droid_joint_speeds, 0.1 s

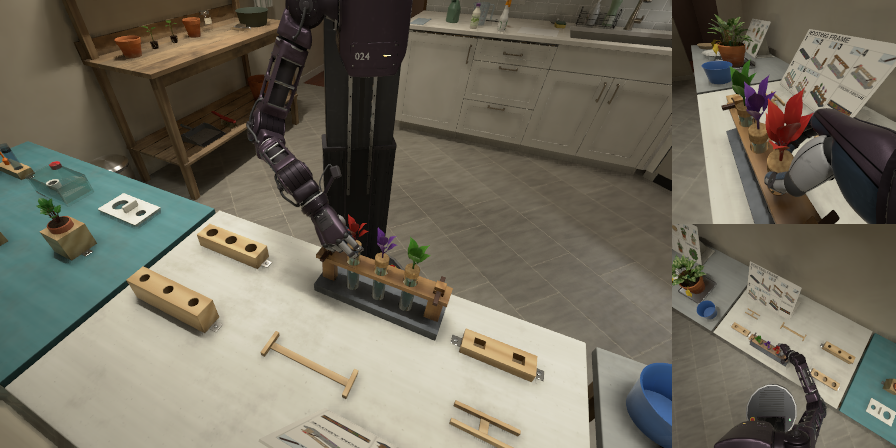R joints 11 26 -21 96 52 -53 18, 475 -79 171, -10 57 -82, 99 16 0, 27, tips 12 19 105, 20 57 105, 5 59 105, -9 35 49, -19 35 44. Torso joints 867. Base. Camera 1035 -156 724, -75 5 -66, 7 100 0

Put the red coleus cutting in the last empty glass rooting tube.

[-0.01, 0.00, -0.01, -0.03, 0.01, 0.03, -0.03, 0.85, 0.000, 0.000, 0.000, 0.000, 0.000, 0.000, 0.000, 0.000, 0.000, 0.000, 0.000, 0.000, 0.000, 0.000, 0.000, 0.000, 0.000, 0.000, 0.00]
